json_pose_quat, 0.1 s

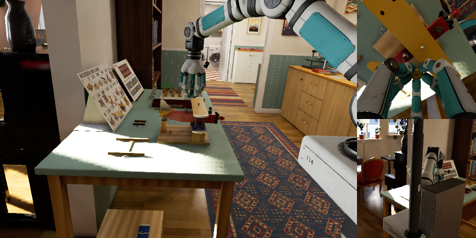R 404 -590 203, 0 0 -100, 10 100 0, 20, tips 0 -17 145, 17 -5 146, 10 15 145, -11 15 146, -17 -5 146. Base. Camera 485 437 455, -3 -94 -34, -100 1 4
{"arm": {"position": [0.404, -0.590, 0.203], "rotation": [0.001, -0.049, -0.999, -0.001], "gripper": 0.020, "thumb": [0.000, -0.017, 0.145], "index": [0.017, -0.005, 0.146], "middle": [0.010, 0.015, 0.145], "ring": [-0.011, 0.015, 0.146], "little": [-0.017, -0.005, 0.146]}, "base": [0.000, 0.000, 0.000]}

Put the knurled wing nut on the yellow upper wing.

{"arm": {"position": [0.374, -0.606, 0.199], "rotation": [0.001, 0.068, -0.998, 0.003], "gripper": 0.005, "thumb": [0.000, -0.009, 0.141], "index": [0.003, 0.000, 0.137], "middle": [0.004, 0.005, 0.139], "ring": [-0.002, 0.004, 0.138], "little": [-0.004, -0.002, 0.139]}}
